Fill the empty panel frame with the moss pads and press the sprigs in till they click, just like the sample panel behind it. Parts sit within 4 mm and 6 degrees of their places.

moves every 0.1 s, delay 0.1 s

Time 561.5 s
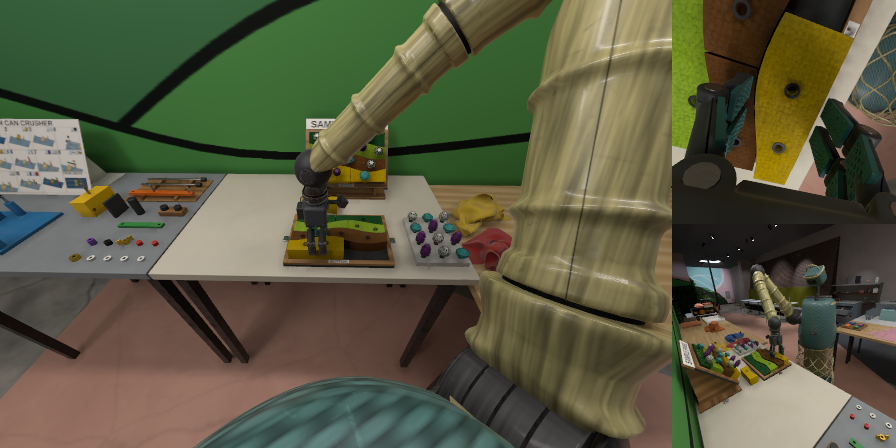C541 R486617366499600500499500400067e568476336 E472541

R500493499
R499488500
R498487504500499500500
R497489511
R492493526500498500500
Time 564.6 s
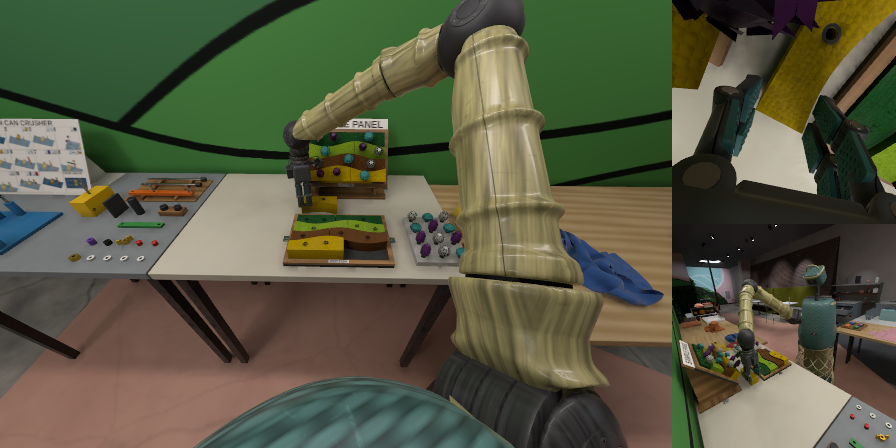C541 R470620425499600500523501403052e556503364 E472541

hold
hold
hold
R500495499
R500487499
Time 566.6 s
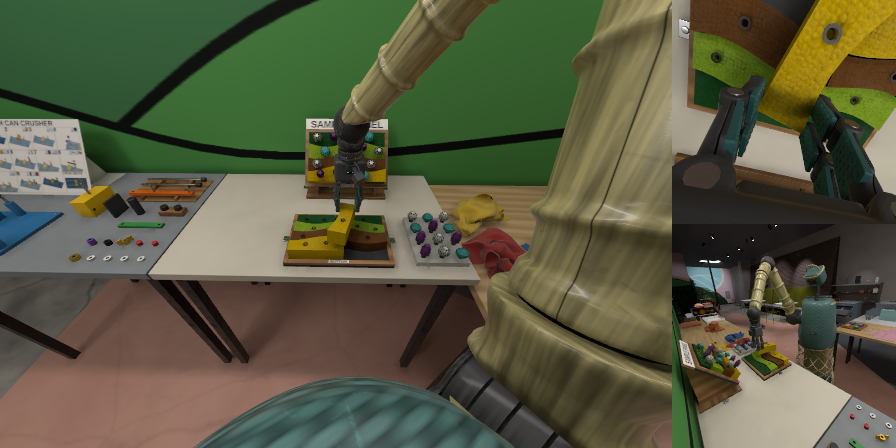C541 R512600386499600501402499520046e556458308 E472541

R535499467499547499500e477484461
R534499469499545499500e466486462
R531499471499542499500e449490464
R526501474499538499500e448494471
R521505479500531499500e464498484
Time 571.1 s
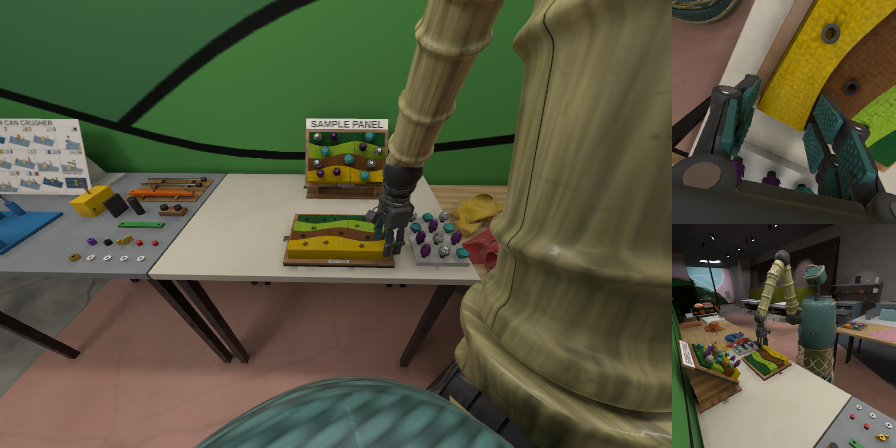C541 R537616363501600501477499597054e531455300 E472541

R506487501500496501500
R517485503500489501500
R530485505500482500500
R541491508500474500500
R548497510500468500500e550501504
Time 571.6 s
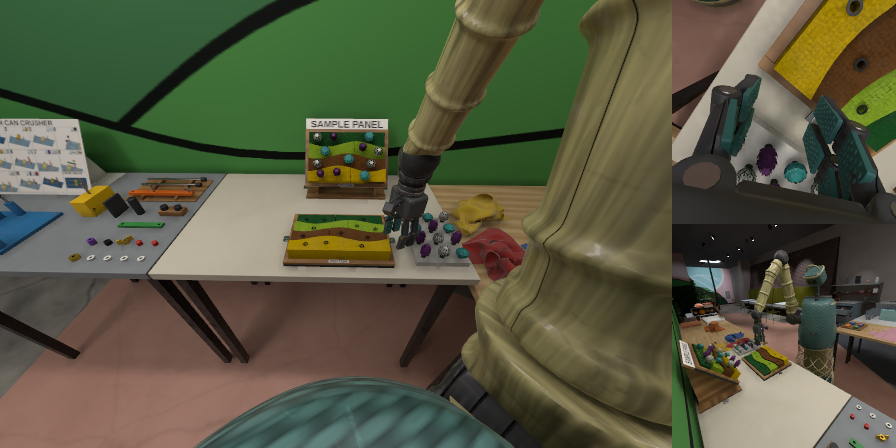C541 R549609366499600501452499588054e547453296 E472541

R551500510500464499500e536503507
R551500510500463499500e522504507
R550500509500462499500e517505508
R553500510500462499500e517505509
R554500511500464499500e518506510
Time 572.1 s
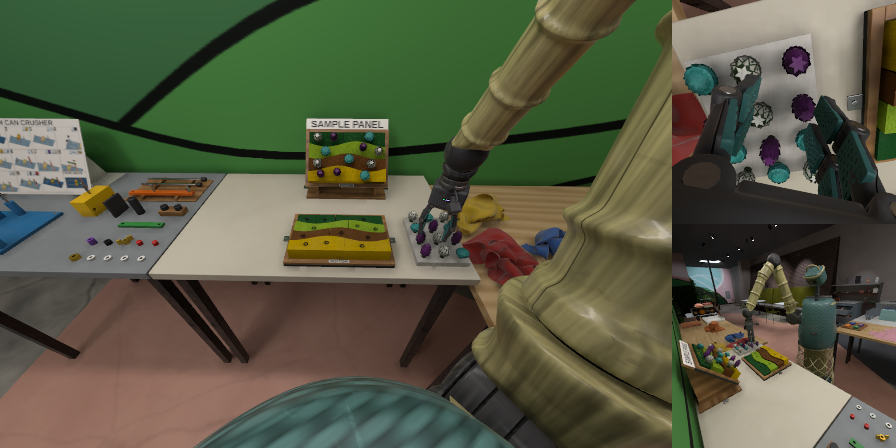C541 R577609371499600500407499537054e564455300 E472541

R546500509500470499500e515505509
R534500506501478499500e510504507
R519499504501487499500
R508499502
R503500501500499499500
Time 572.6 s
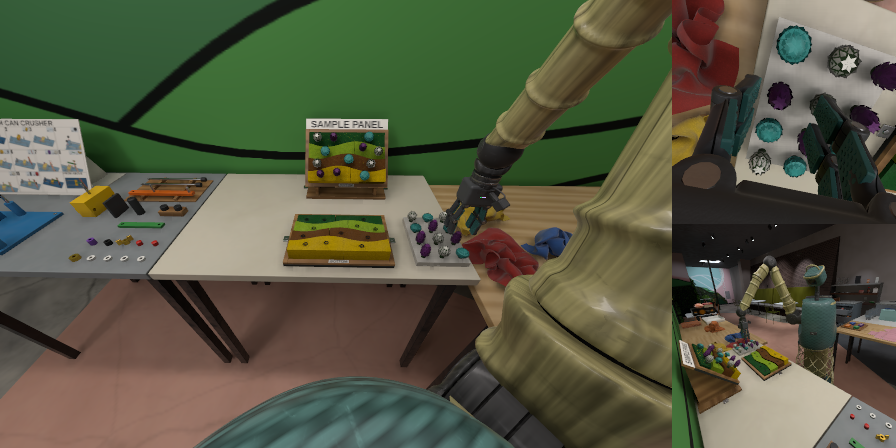C541 R593609374499600500400499503054e571458302 E472541

R500500500
R499499500500500499500
hold
R500501499500500500481
R500507499500500500500e494502508
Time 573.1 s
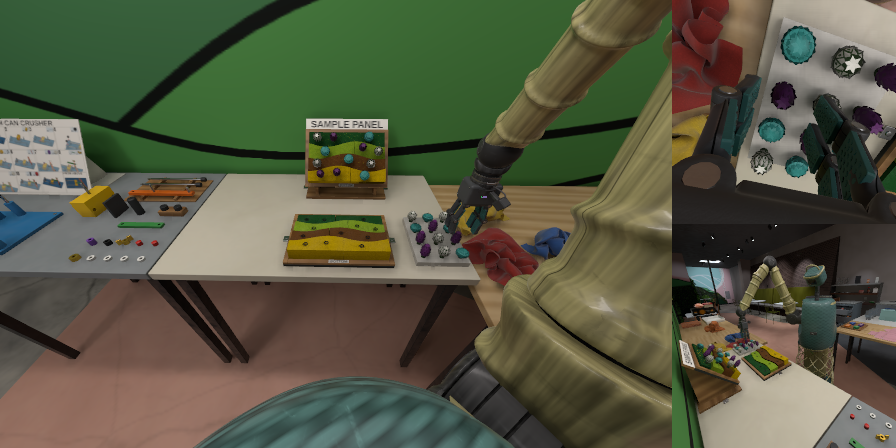C541 R593610374500600500400500502054e570458302 E472541

R500512499500500499500e489504514
R499515499e491505517
R500516499e498506515
R501515499e502506513
R500512500
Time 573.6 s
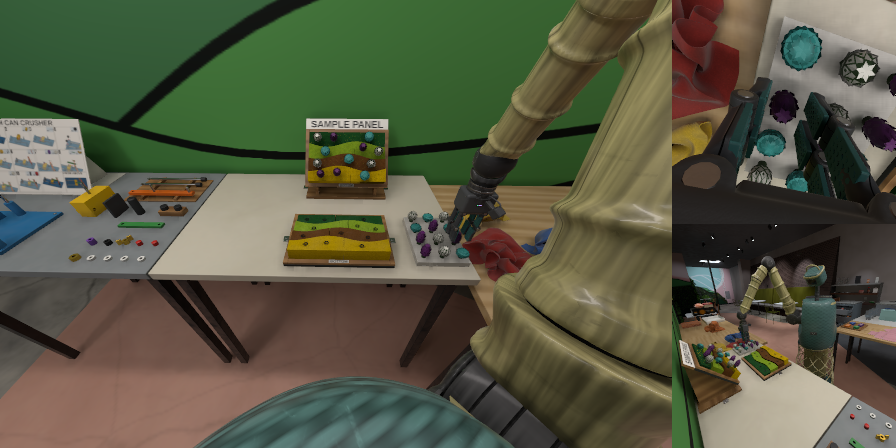C541 R594617374500600500400500502035e567460310 E472541

R499507499
R499504499
hold
hold
hold
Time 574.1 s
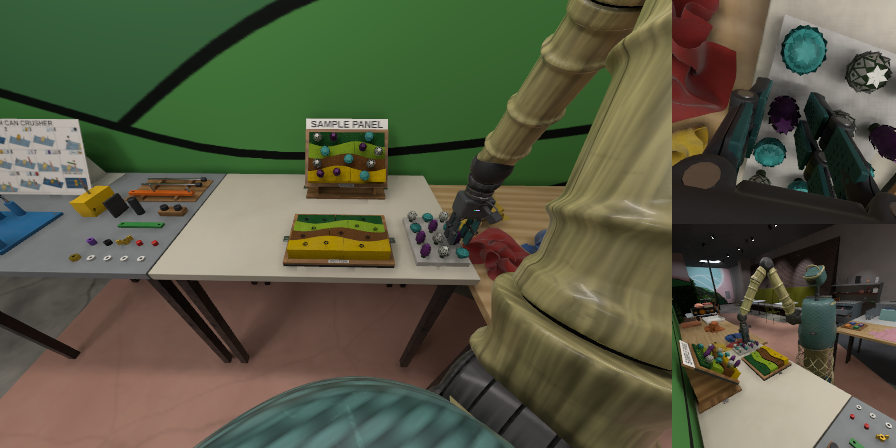C541 R594620374500600500400500502035e568461312 E472541

hold
hold
R500500500500500500479
hold
hold
hold
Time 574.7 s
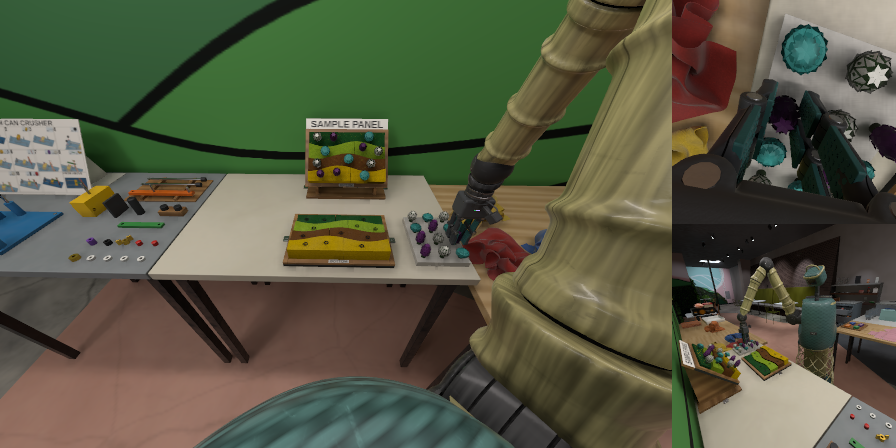C541 R594620374500600500400500502024e568461312 E472541

hold
R499494499
R498485499
R489471499e472488483
R477459498e441484480
R459462496e426487481
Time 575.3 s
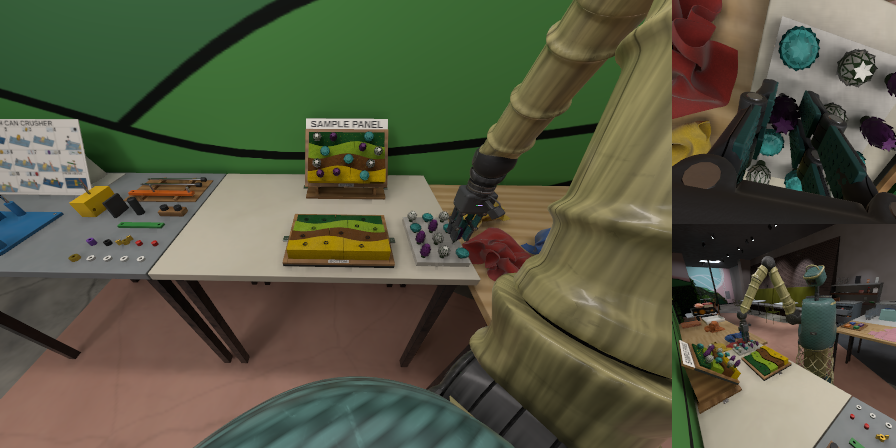C541 R590611373500600501400500503024e554457305 E472541

R444474495e436492480
R438487495e450496480
R437496494e459498482
R435500494e463500484
R433501494e464501484
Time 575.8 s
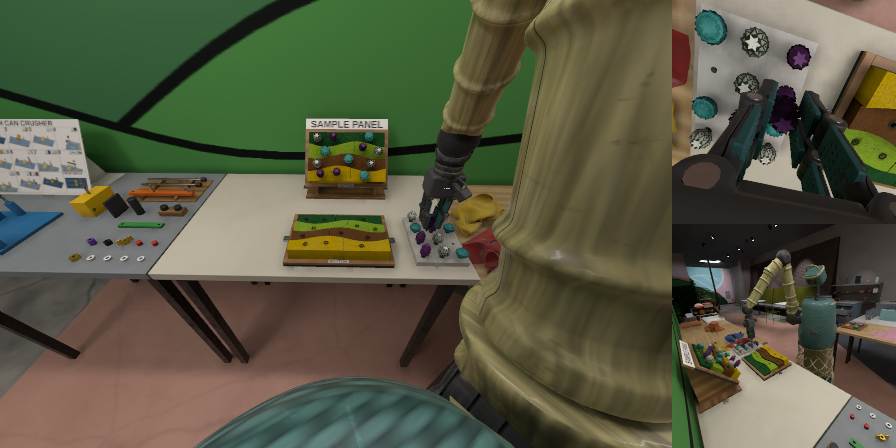C541 R560601371501600501400501502024e525454295 E472541

R434500495e464503484
R435500495e465504483
R434501494e472503483
R434500494e476503483
R435500494e473505483
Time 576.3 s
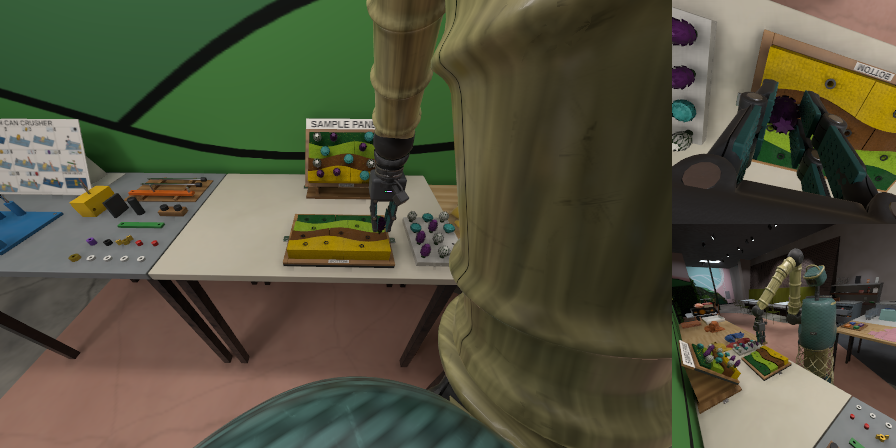C541 R524601368502600501400502502024e505457285 E472541

R434500495e475506485
R433500495e494501492
R435500494e512496502
R443503495e515496509
R452507497e507500512
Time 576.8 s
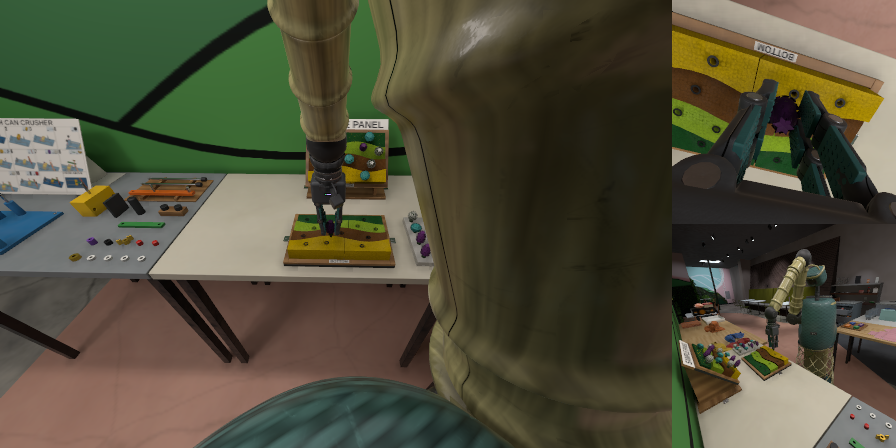C541 R489602365501600501400501502024e499458282 E472541

R467507498e505501513
R483505499e507499511
R495502499e508498508
R499501500
R499500500
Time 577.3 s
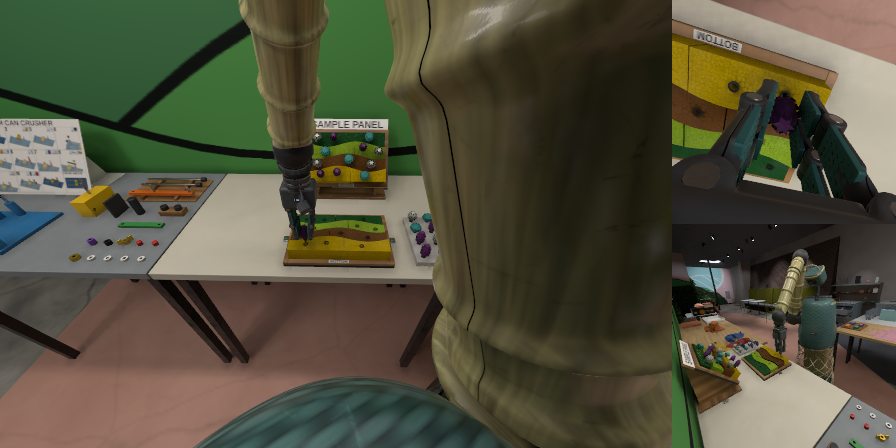C541 R477604365500600500400500502024e500459286 E472541

hold
hold
R500501500
R499504500
R499505500
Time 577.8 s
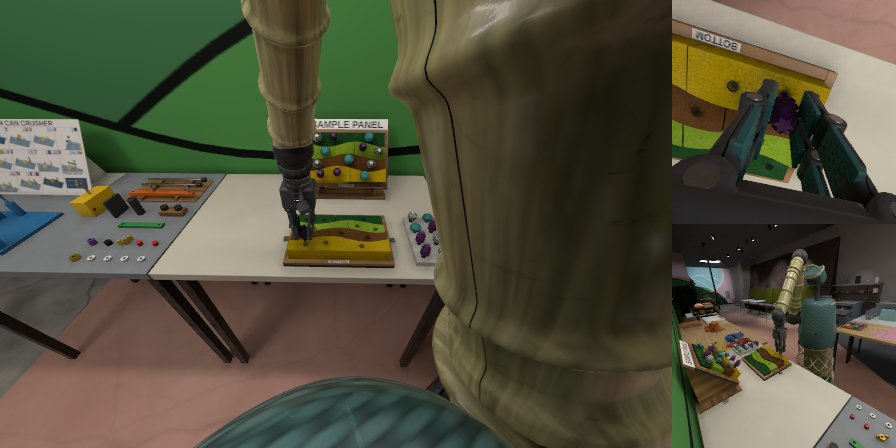C541 R477605365500600500400500502024e500459287 E472541

R500505500
R500505500
R500506500
R500506499
R500505499
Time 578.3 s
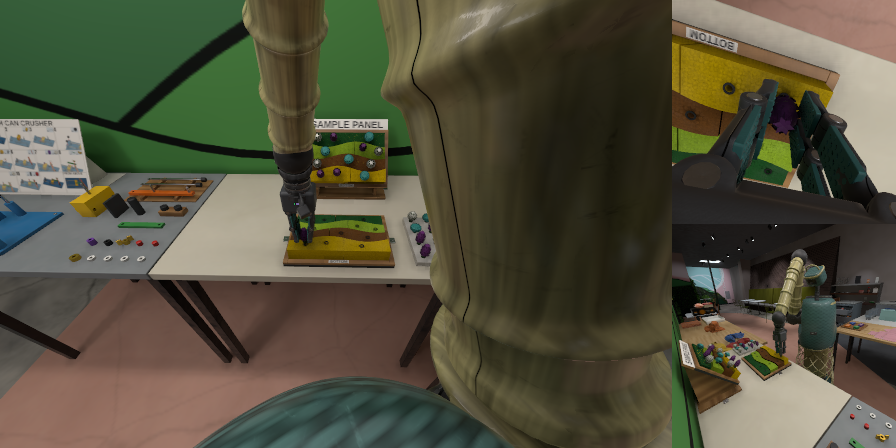C541 R477608365500600500400500502024e500460289 E472541

R500505500
R500505500
R500504500
hold
R500502500
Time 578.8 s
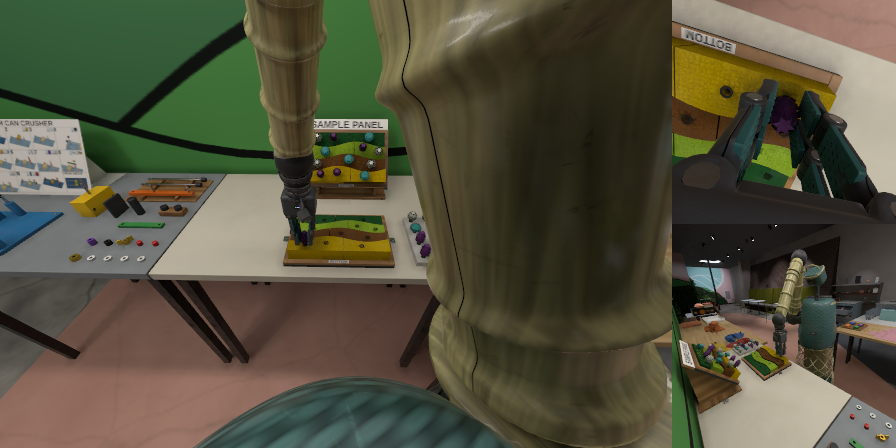C541 R477610365500600501400500502024e499460290 E472541

R500501500
R500500500
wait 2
R500500500500500500515
R500499500500500500514
R500498500
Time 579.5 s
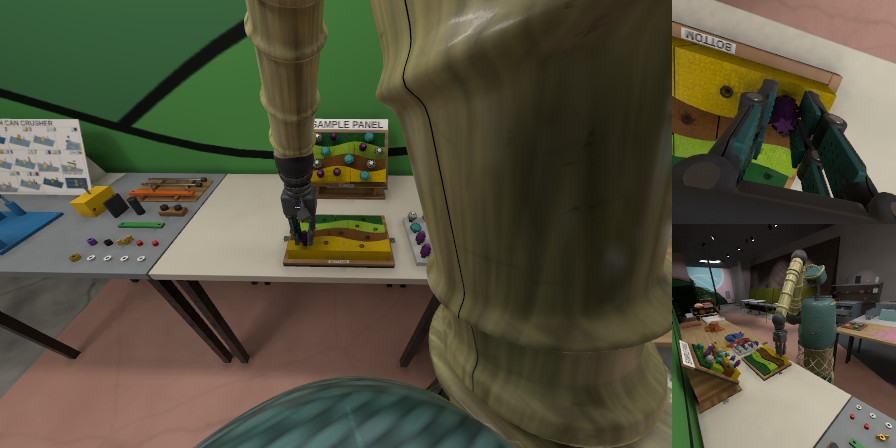C541 R477610365500600500400500502036e499460290 E472541

R500497500
R500491500
R500484500
R502477500
R506474501
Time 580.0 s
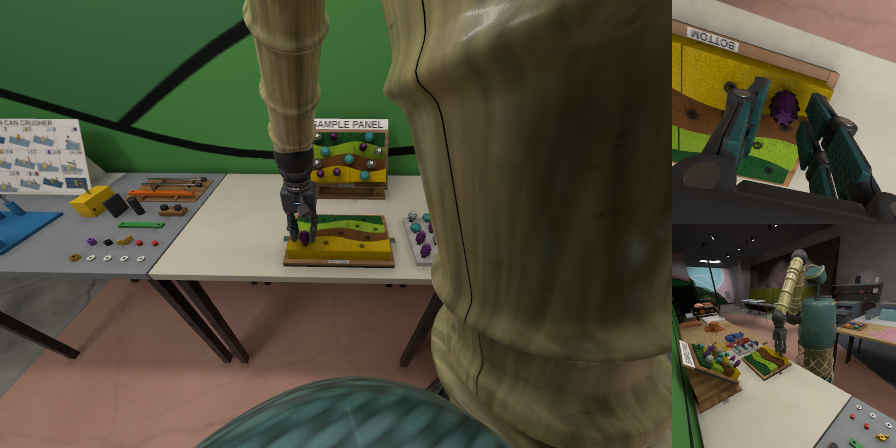C541 R477605365500600500400500502038e502458285 E472541

R519481504
R535492508
R550498512
R560500514
R564500514
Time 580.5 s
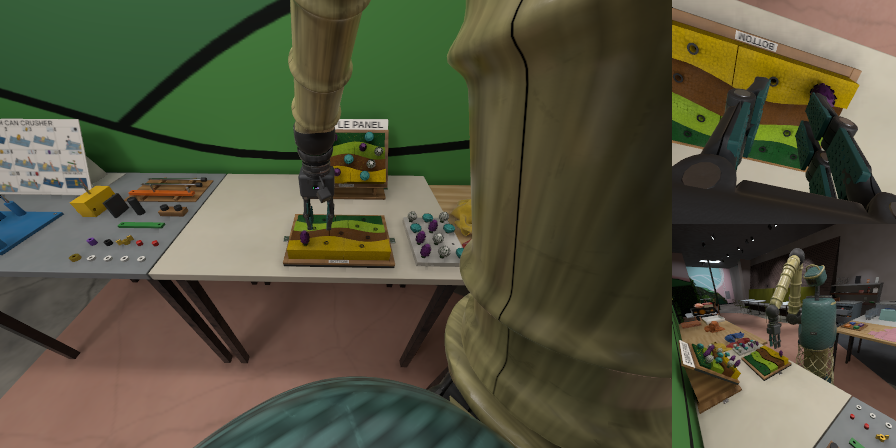C541 R495598369500600500400500502038e516454287 E472541

R564500514
R564500515
R564500515
R565500515
R565499515
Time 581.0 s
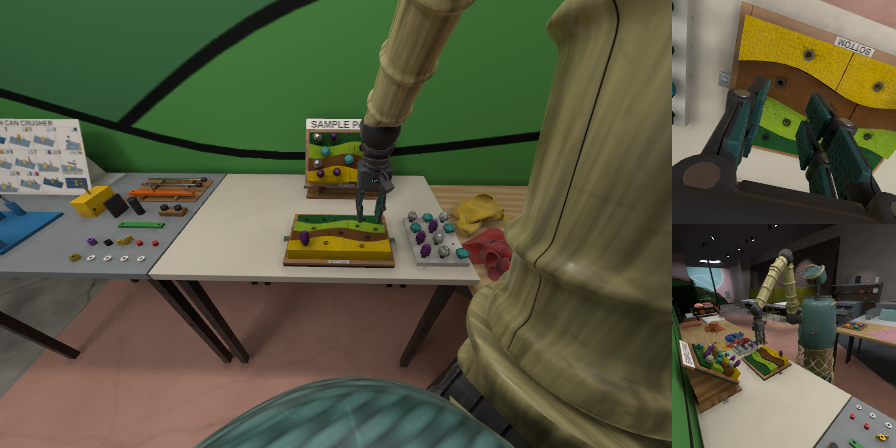C541 R530598377499600500400499502038e537453295 E472541

R564499515
R564500515
R564503515e529506514
R562507514e516508519
R552516513e511510525
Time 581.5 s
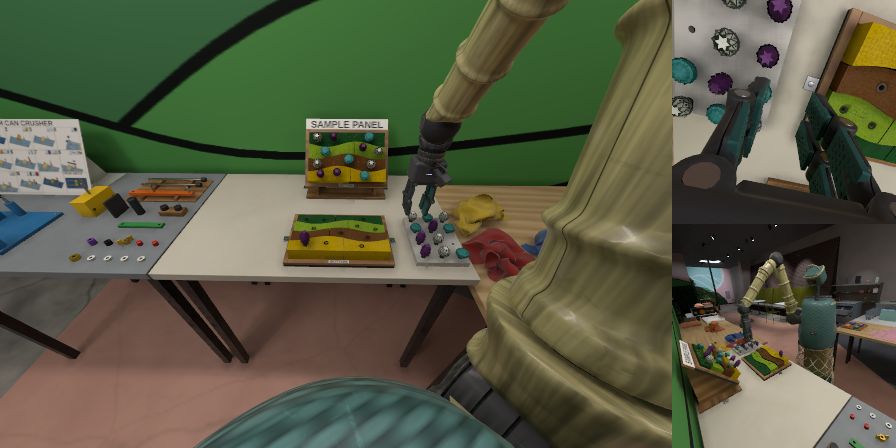C541 R565599384499600500400499502038e555455302 E472541

R539526510e515513528
R523530506e512513527
R510530502
R501525500
R499521499
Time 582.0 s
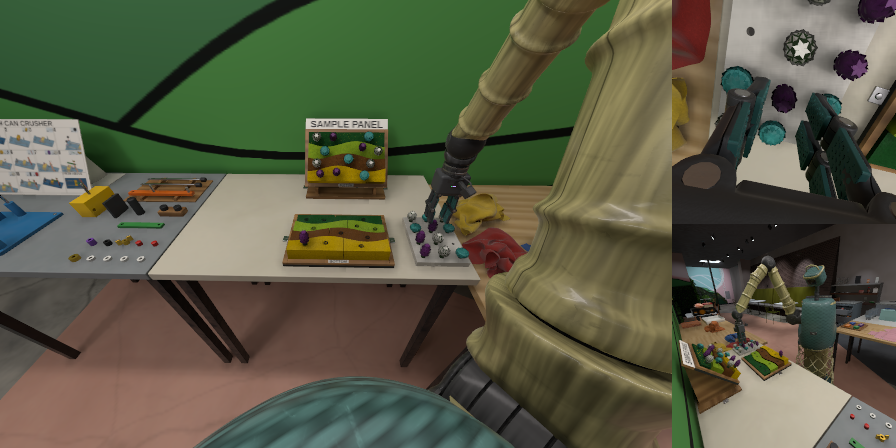C541 R580613388500600500400500502038e562462316 E472541

R500515500
R500511500
R499506500
hold
hold
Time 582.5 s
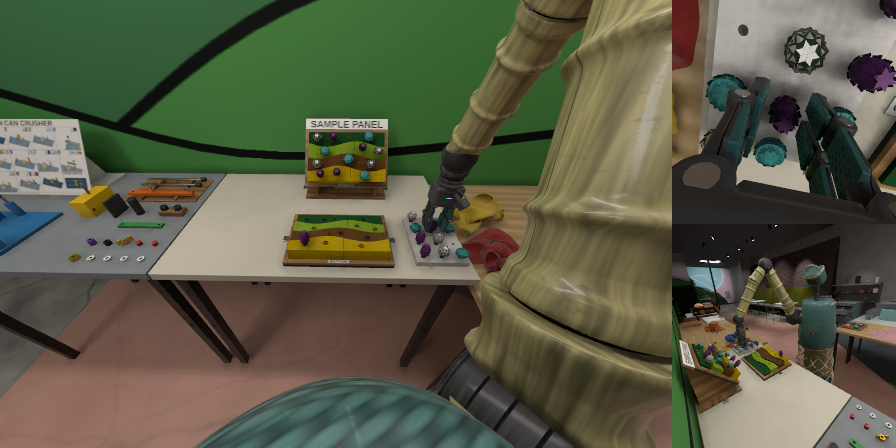C541 R580620388500600500400500502038e562464320 E472541

hold
R500500500500500500475
hold
hold
hold
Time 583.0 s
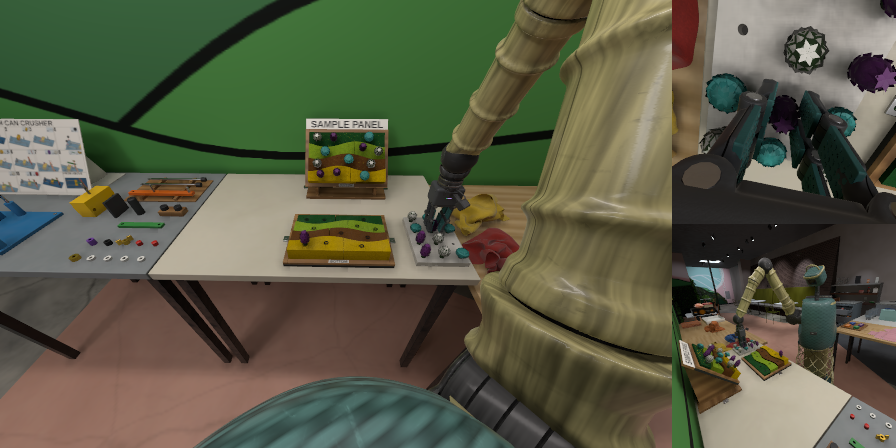C541 R580620388500600500400500502024e562464320 E472541

R499495499
R497487499
R489476500
R475468501
R459471501
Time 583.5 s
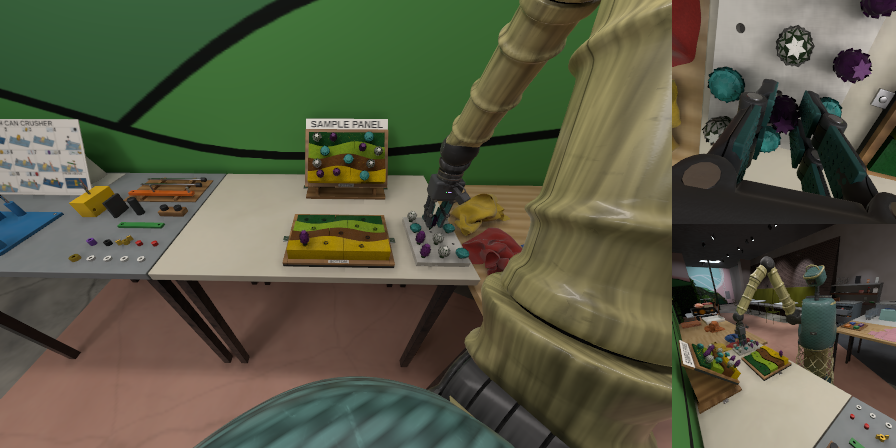C541 R575611388500600500400500502024e557460313 E472541

R445484501
R437495502
R434499502
R433500501
R433500501
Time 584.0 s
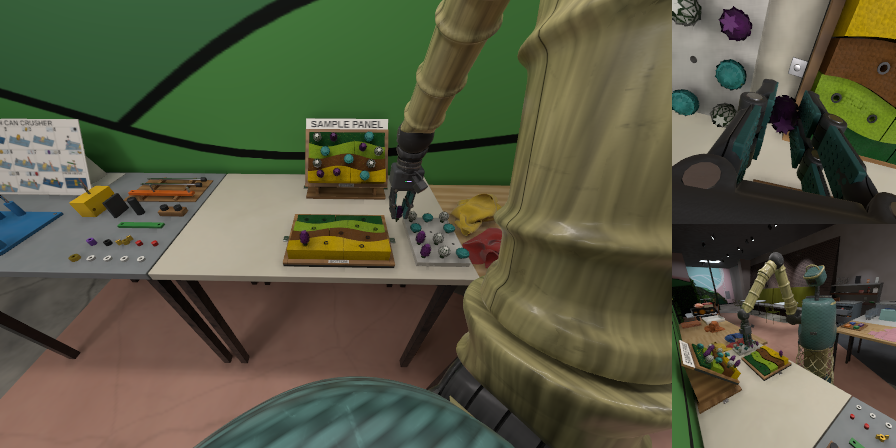C541 R542606389501600500400501503024e535458309 E472541

R439503502
R448507502500501502500
R463508501
R481507500
R493504500
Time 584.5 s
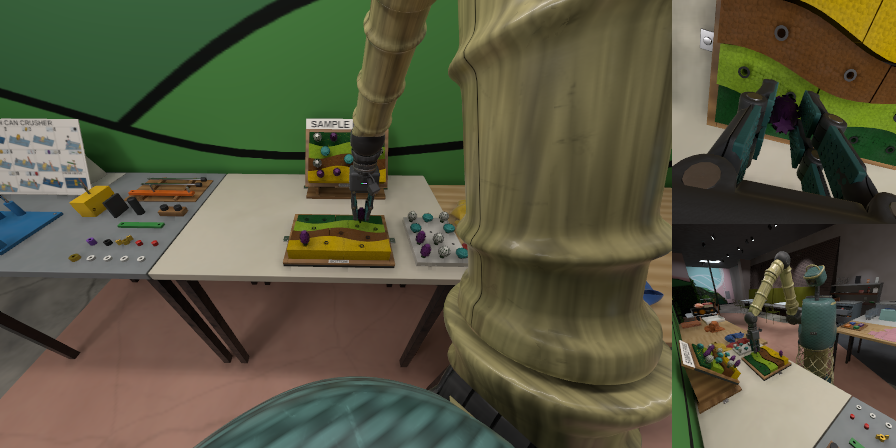C541 R518609390500600500400500503024e521461310 E472541

hold
hold
hold
R499501500
R499503500500499500500
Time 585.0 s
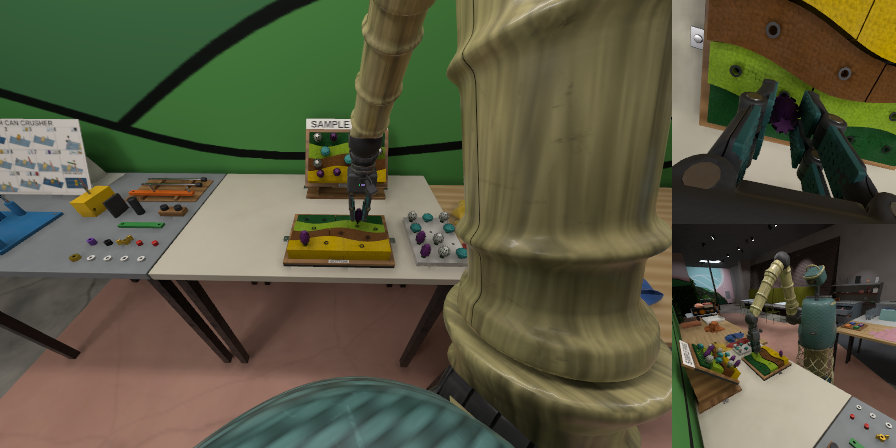C541 R518610390499600500400499503024e522461311 E472541

R500504500
R500505500
R500505500
R500505499500500499500
R500505499
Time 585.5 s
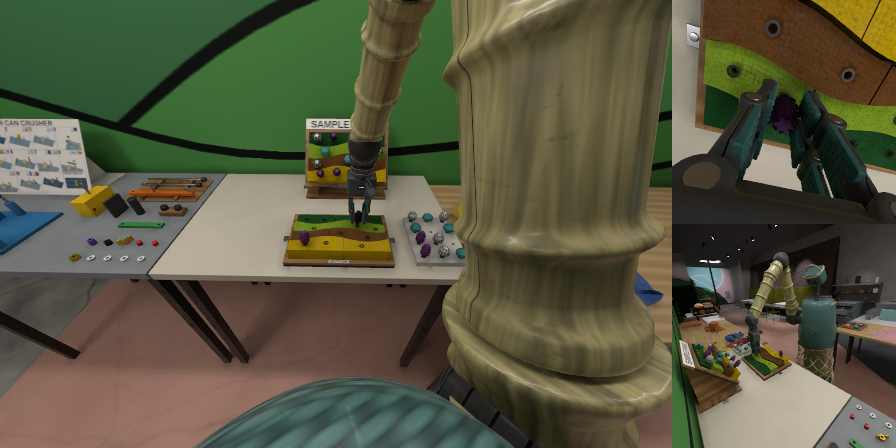C541 R518613390500600500400500502024e521462313 E472541

R499505499
R499505500
R500505500
R500504500
hold
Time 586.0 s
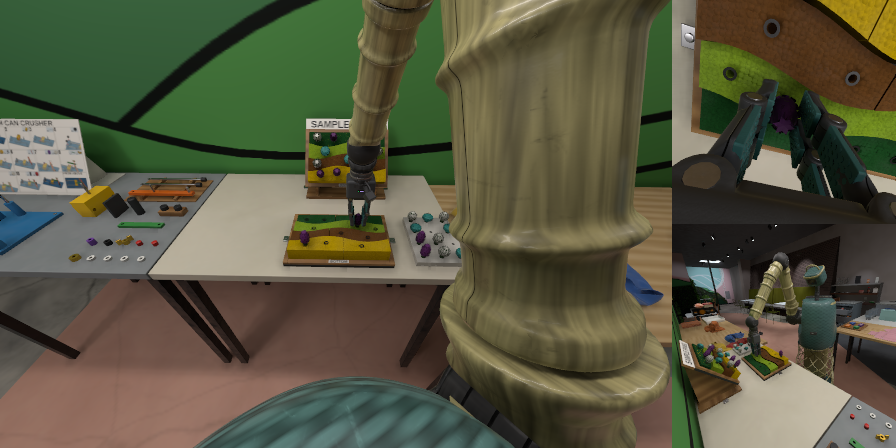C541 R517615390500600500400500502024e520463315 E472541

hold
R500500500
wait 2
R500499500500500500523
hold
R500498499
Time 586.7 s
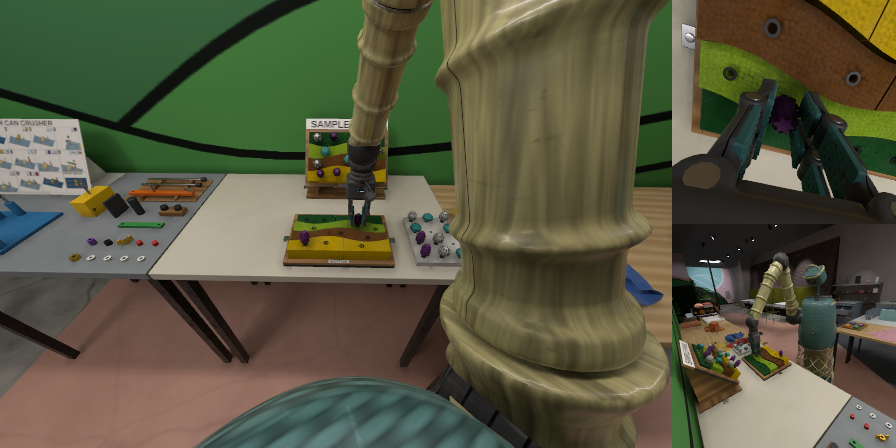C541 R518615390500600500400500502041e520463315 E472541

R499496499
R499492500
R500486500
R502477500
R505472499
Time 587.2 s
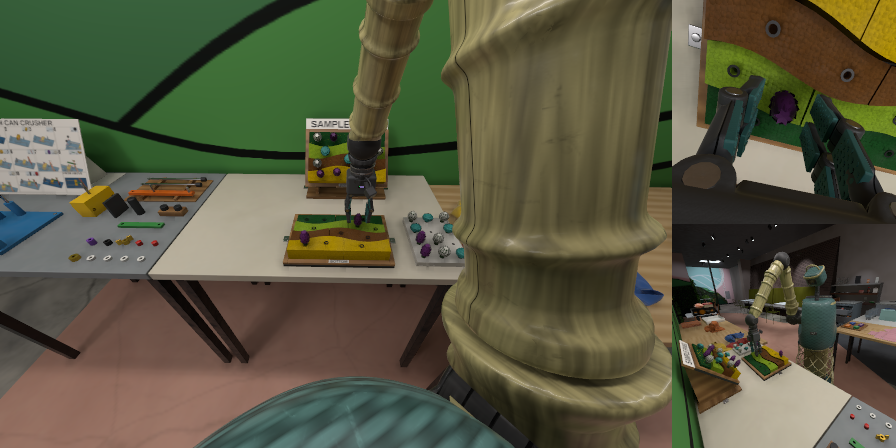C541 R518608390500600500400500502047e521461310 E472541

R516480499
R530492499
R545499499
R556500499
R561501497500500500500
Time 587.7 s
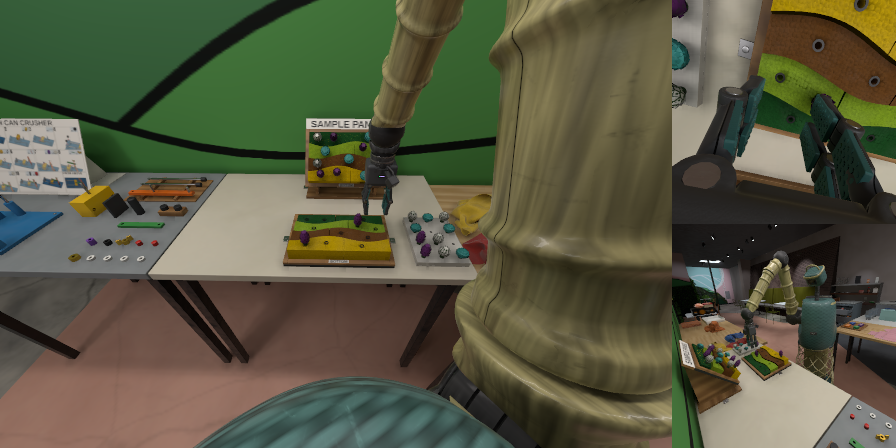C541 R537603389500600500400500502047e534457307 E472541

R561504497
R557513498
R549521499
R533525499
R519526499
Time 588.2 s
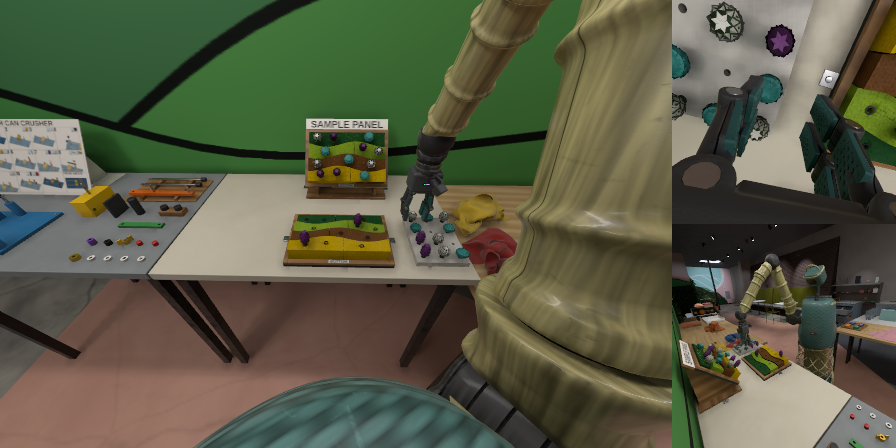C541 R564611388499600500400499502047e552460313 E472541

R507523499
R501519499
R500514500
R500510500
R500505500
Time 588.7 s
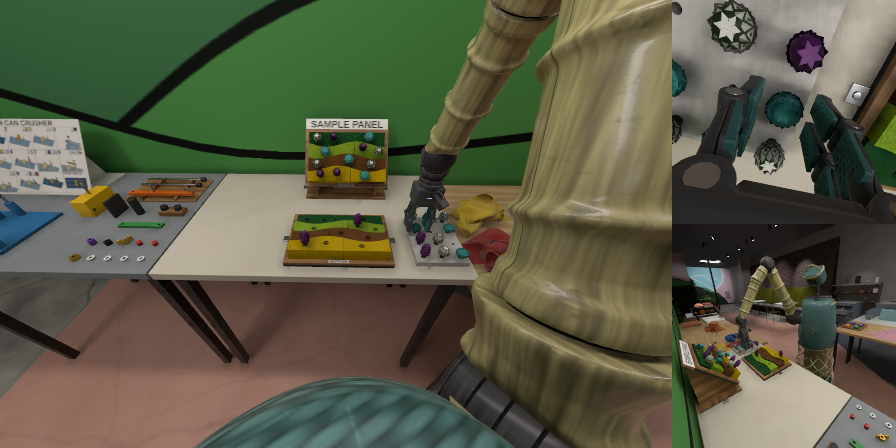C541 R567621388500600500400500503047e554464321 E472541

R499502499
hold
hold
hold
R500500500500500500475
hold
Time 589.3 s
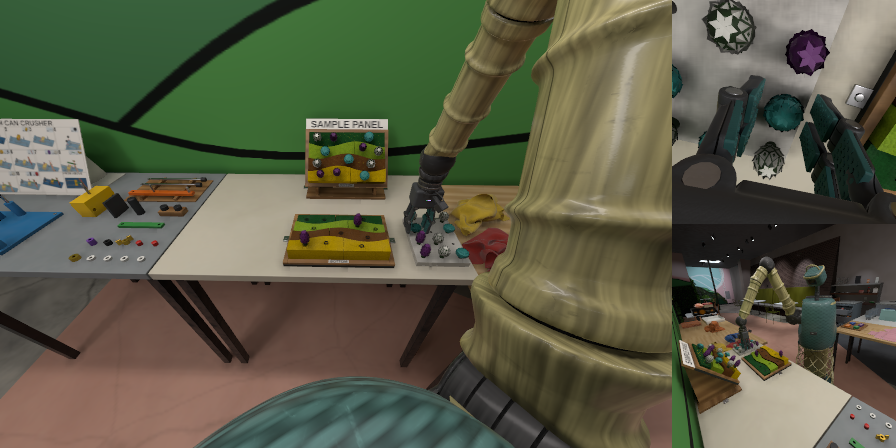C541 R566622388500600500400500503047e554464321 E472541

hold
hold
R499495500
R499488500
R494476501
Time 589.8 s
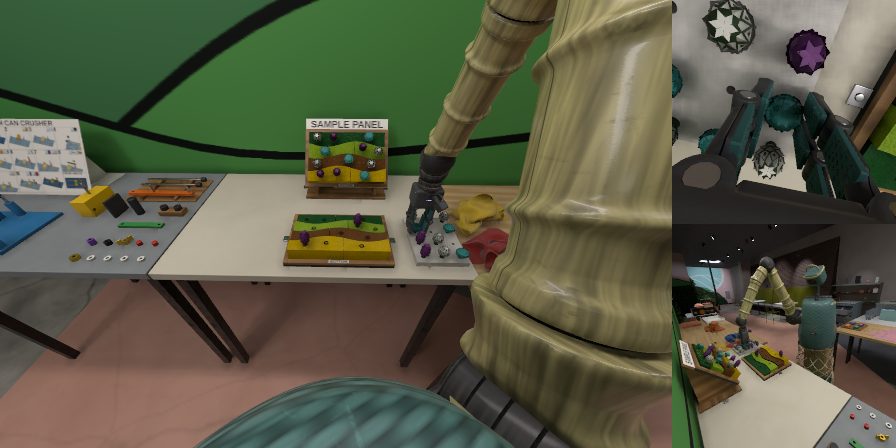C541 R566620388500600500400500503032e554463320 E472541

R484463504
R470461508
R456468513
R447481518
R442493519
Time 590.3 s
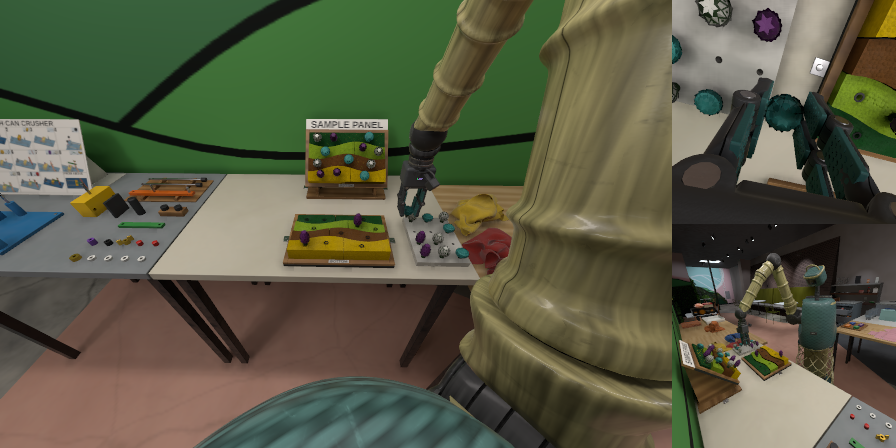C541 R551603393501600501400501503032e540459311 E472541

R444499517
R450501515
R462506511
R477515507
R489522504
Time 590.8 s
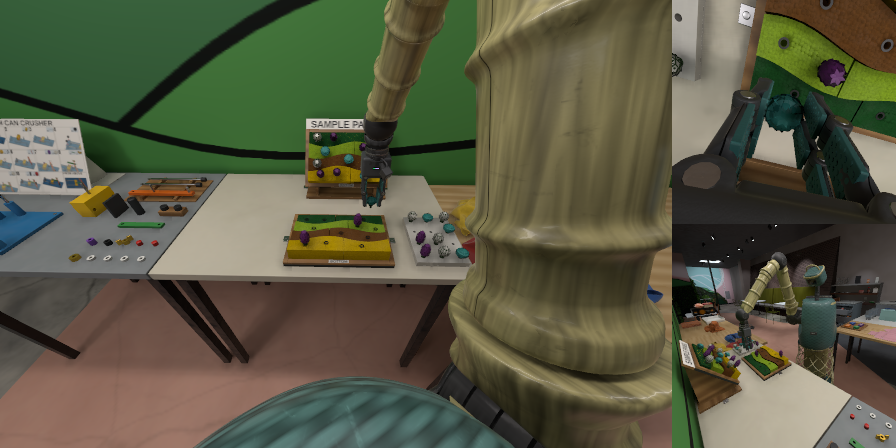C541 R526604401501600500400501502032e526463316 E472541

R496525502
R499520500
R500511499
hold
hold
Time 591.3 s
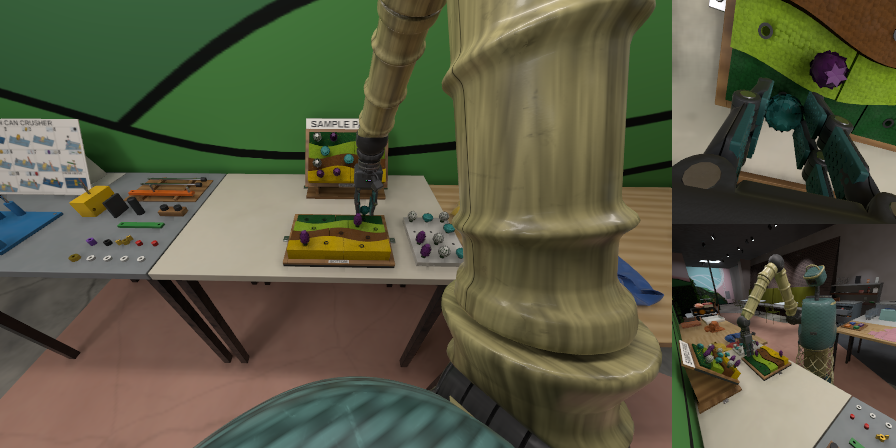C541 R524614402500600500400500503032e526466321 E472541

R500500500
hold
hold
R500501499
R500503499
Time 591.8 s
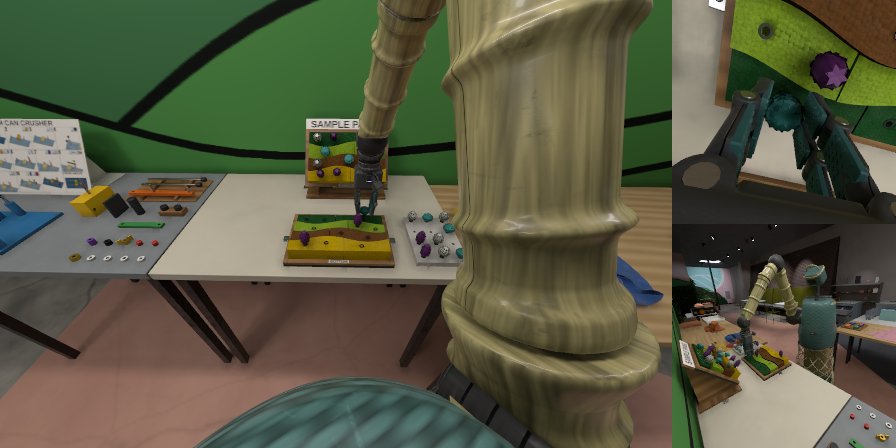C541 R524614402500600500400500503032e526466322 E472541

R500505500
R500506500
R500505500
R500505500
R500505500
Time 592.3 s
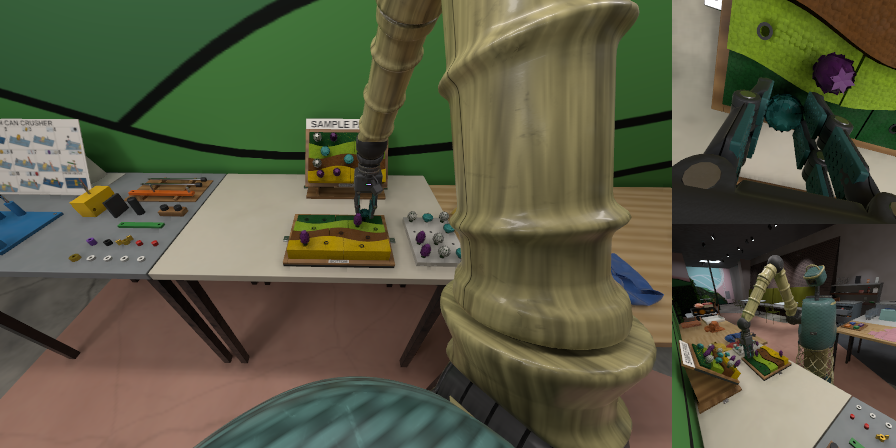C541 R524617402500600500400500503032e526467324 E472541

R500505499
R500505499
R500505499
R500504500
hold
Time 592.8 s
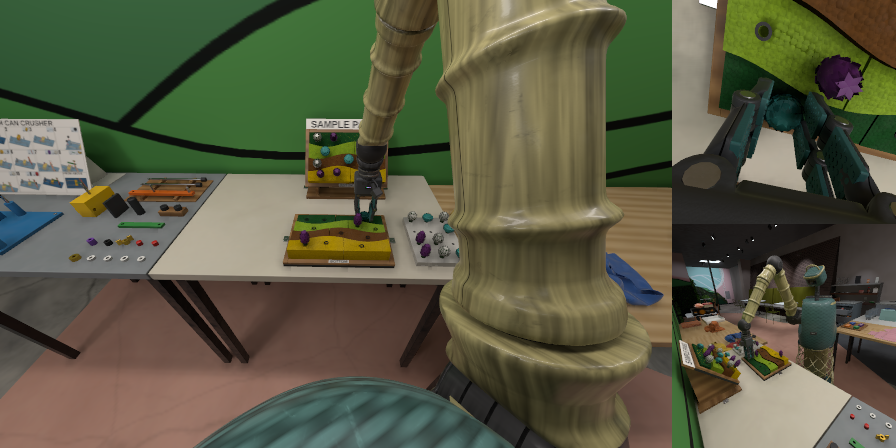C541 R524619402500600500400500503032e526468326 E472541

hold
R500501500
R500500500
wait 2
R500500500500500499515
R500499500500500499511
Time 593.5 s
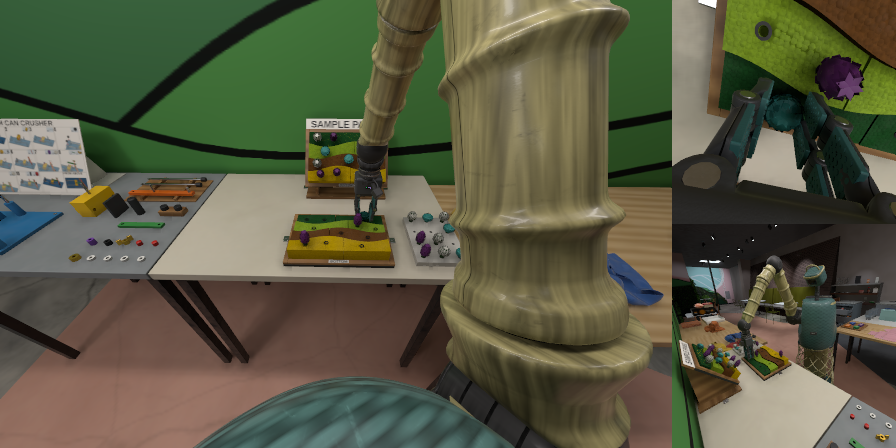C541 R524619402500600500400500502034e526468325 E472541

R500498500
R499496500
R499491500e496497493
R500484499e497493488
R503468498e502487477
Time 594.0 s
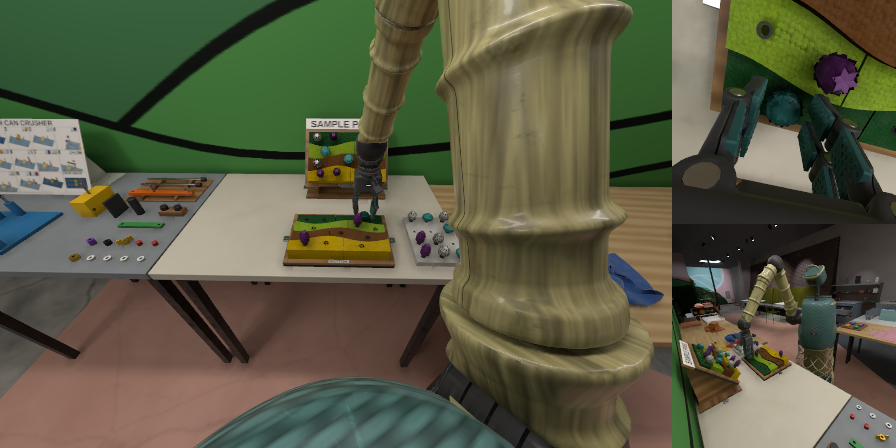C541 R524615401500600500400500503043e525466322 E472541

R507456495e506482468
R519460487e513481466
R532472479e520483469
R545486472e527485473
R552497467
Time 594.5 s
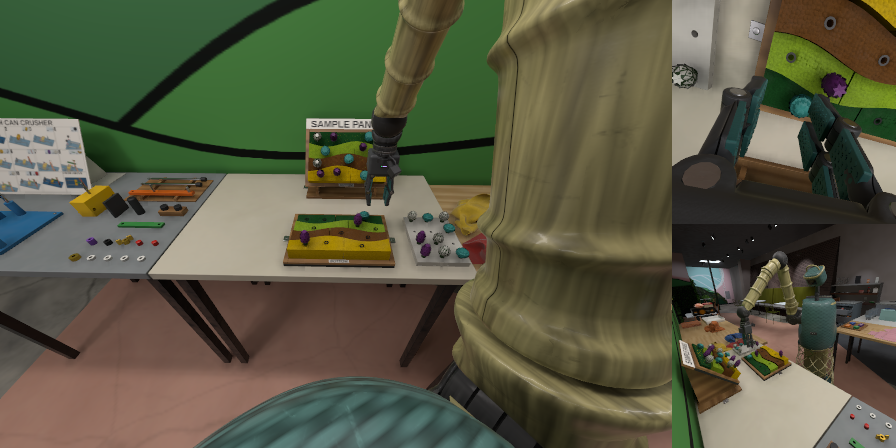C541 R538598393500600501400500503043e534457305 E472541

R554508465
R553517465
R546523470
R536525477
R521518486500500499500
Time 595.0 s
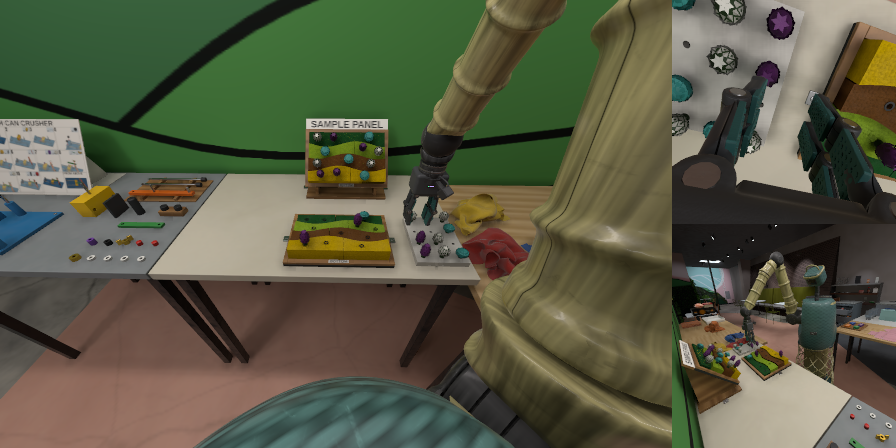C541 R563607376499600501400499503043e551455302 E472541

R509509493
R503502497
hold
hold
hold
